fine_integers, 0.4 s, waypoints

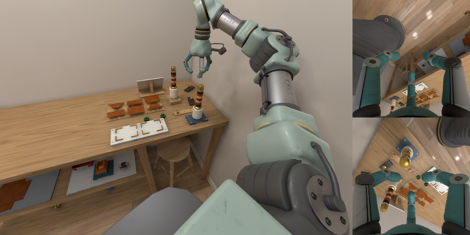R 493 -506 291, 1 1 -100, 9 100 1, 48, tips 0 -32 132, 28 16 133, -28 16 133. L 277 281 302, 0 0 -100, 50 87 0, 55, tips 0 36 146, 31 -18 146, -31 -17 146. Base. Head -39 42. Camera 90 -54 558, 58 -47 -67, -63 -78 0
49336,-50600,29137,1473,31331,86,4769,0,-3193,13241,2777,1551,13276,-2753,1593,13251,27739,28057,30209,-8080,-30331,-55,5520,0,3569,14621,3075,-1799,14627,-3102,-1722,14603,0,0,0,-6759,7292

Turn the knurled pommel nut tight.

53103,-42408,32717,1470,31350,51,4758,0,-3243,13222,2783,1496,13262,-2819,1547,13257,27805,28148,30168,-8076,-30316,-43,5503,0,3578,14619,3081,-1812,14623,-3105,-1735,14596,-1,-6,1,-6752,7292
